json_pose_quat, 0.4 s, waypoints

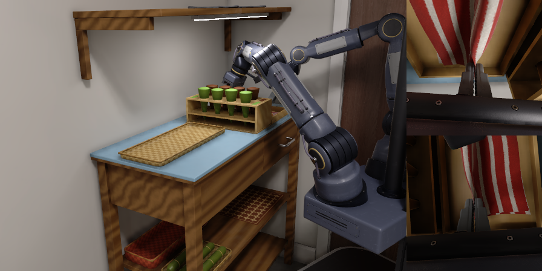R 471 59 57, 39 34 -86, 37 -91 -19, 2. L 649 132 57, 35 26 -90, -38 92 11, 2. Base. Camera -595 1133 412, 78 -55 -30, -59 -81 -2
{"right": {"position": [0.471, 0.059, 0.057], "rotation": [0.140, -0.950, -0.162, -0.228], "gripper": 0.002}, "left": {"position": [0.649, 0.132, 0.057], "rotation": [0.201, -0.179, 0.958, 0.097], "gripper": 0.002}, "base": [0.000, 0.000, 0.000]}

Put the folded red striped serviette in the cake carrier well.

{"right": {"position": [0.465, 0.074, 0.027], "rotation": [0.213, -0.943, -0.139, -0.214], "gripper": 0.004}, "left": {"position": [0.643, 0.147, 0.027], "rotation": [0.161, -0.159, 0.953, 0.203], "gripper": 0.000}}
